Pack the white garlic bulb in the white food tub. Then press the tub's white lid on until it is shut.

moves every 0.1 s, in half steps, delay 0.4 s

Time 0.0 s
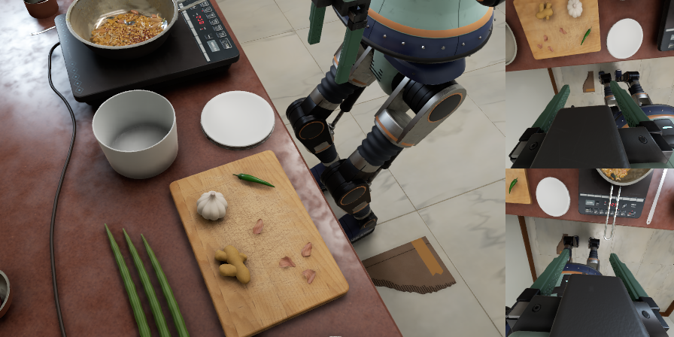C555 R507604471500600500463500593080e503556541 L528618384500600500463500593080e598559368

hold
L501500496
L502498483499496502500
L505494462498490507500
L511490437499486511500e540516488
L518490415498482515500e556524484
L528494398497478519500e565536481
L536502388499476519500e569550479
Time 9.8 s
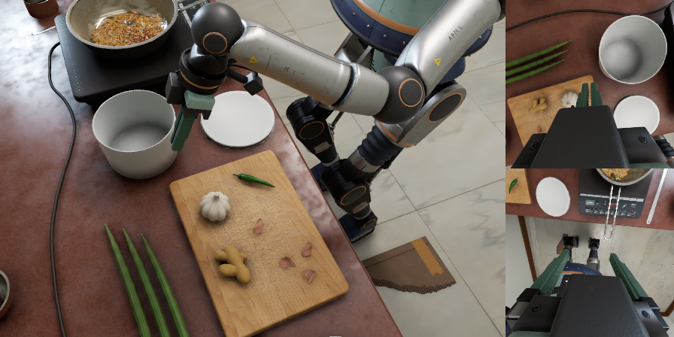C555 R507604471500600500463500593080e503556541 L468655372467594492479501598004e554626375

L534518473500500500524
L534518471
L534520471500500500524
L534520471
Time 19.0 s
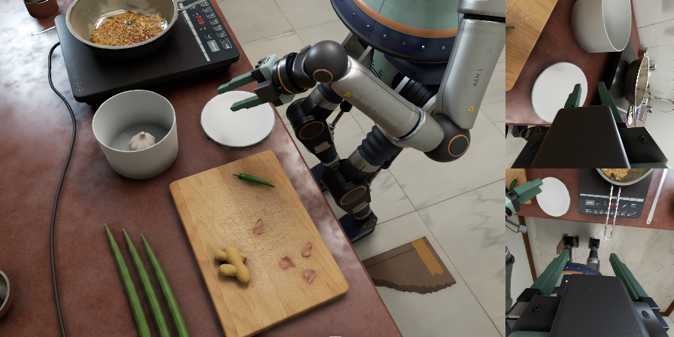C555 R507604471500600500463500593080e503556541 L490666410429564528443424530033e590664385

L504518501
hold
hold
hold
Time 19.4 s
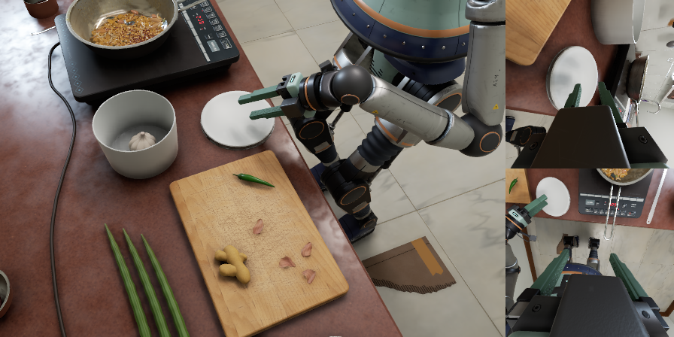C555 R507604471500600500463500593080e503556541 L498676413423557529447418520033e609669392

L500502500
L502508501
L502510501
L500510502
L500510502
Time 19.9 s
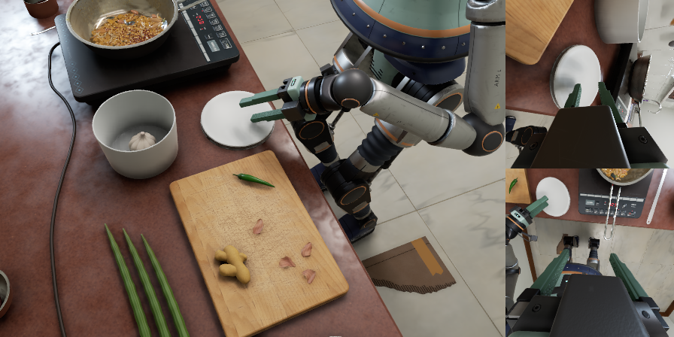C555 R507604471500600500463500593080e503556541 L498677413423557529447418521033e611669392

L502512501
L500500500
hold
hold
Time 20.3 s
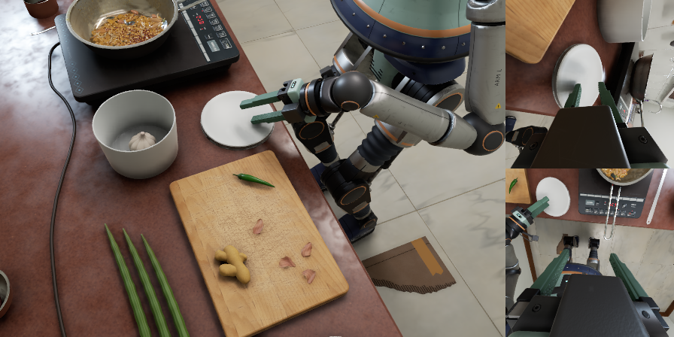C555 R507604471499600500463500593080e503556541 L499679413423557529447418521033e612669393

hold
hold
hold
L511502503
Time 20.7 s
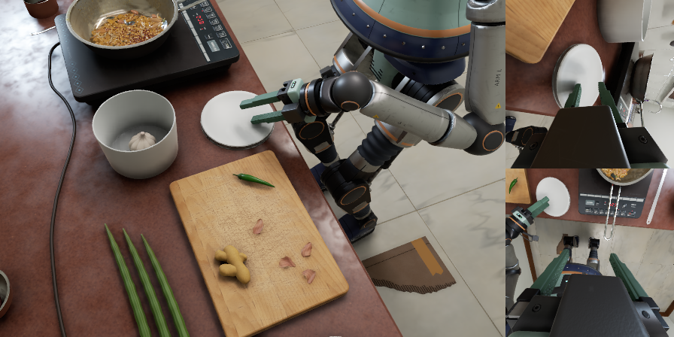C555 R507604471499600500463500593080e503556541 L499679413423557529447418521033e612669393

L523502509
L530504513
L534504514
L536504514
L536502514
L532502513
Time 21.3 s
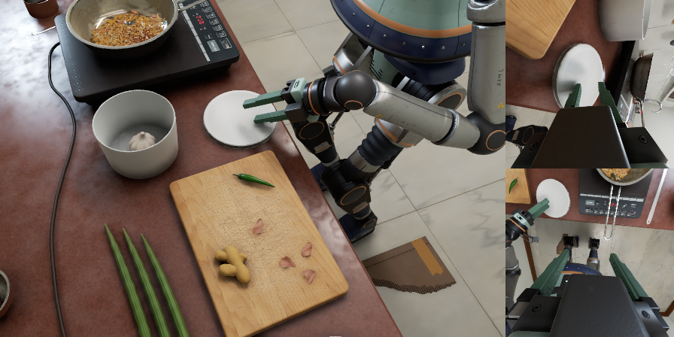C555 R507604471500600500463500593080e503556541 L501679414423557529447418521033e614669393

L525502510
L519494503
L517488496
L532488486
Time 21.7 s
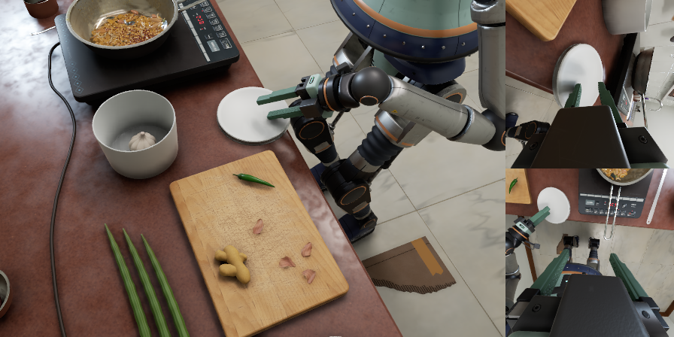C555 R507604471500600500463500593080e503556541 L508679417423557529447418521033e622668395

L551492481
L559502479
L553514481
L536526487
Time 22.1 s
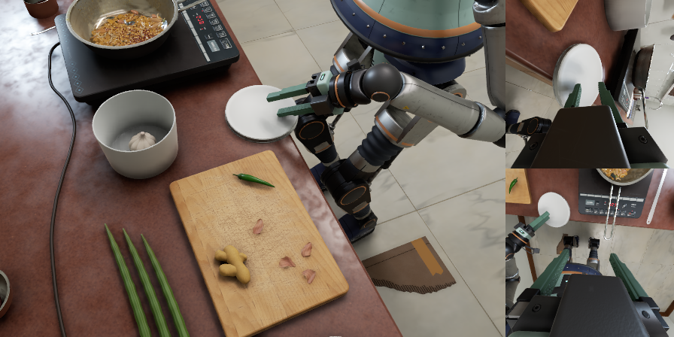C555 R507604471500600500463500593080e503556541 L513678418423557529446418520033e627666395

L517534494
L503524497
hold
L500500500
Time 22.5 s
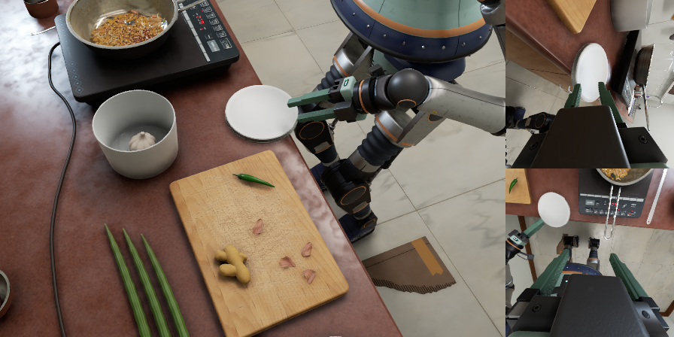C555 R507604471500600500463500593080e503556541 L524678413423557529446418520033e640658394

hold
L498502500
L490508502
L485514506500500500493
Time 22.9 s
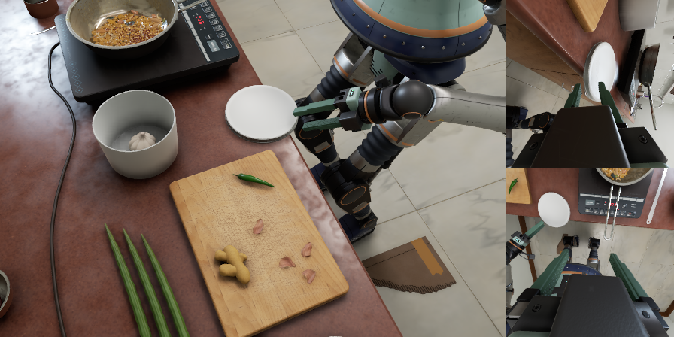C555 R507604471500600500463500593080e503556541 L527683413423557529446418520033e643657396

L482518509
L482516509
L487510505
hold
hold
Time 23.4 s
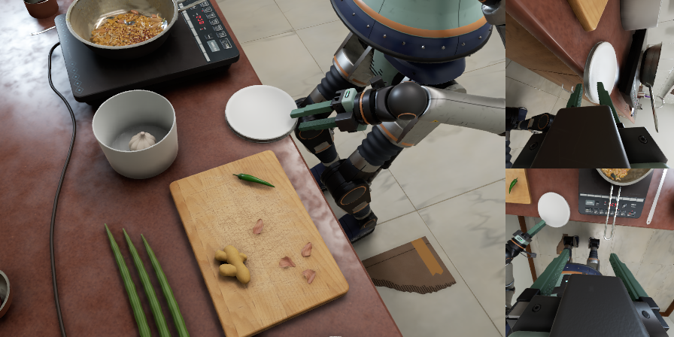C555 R507604471499600500463500593080e503556541 L524685413423557529447418520026e642658396

L502500500500500502494
hold
L500500500500500500494
hold
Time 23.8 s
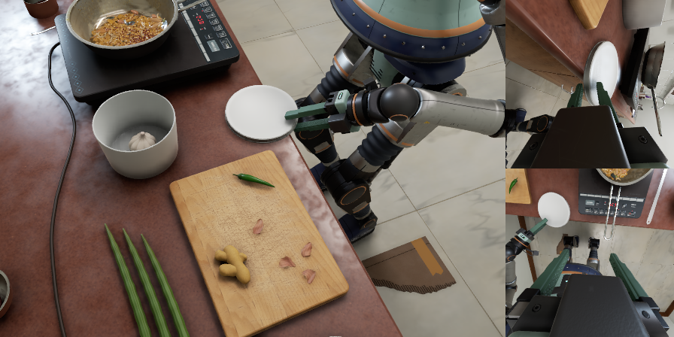C555 R507604471499600500463500593080e503556541 L522687414423557529447418520026e639661397

L500502500500500498494
hold
L500500500
L498488500500500500500
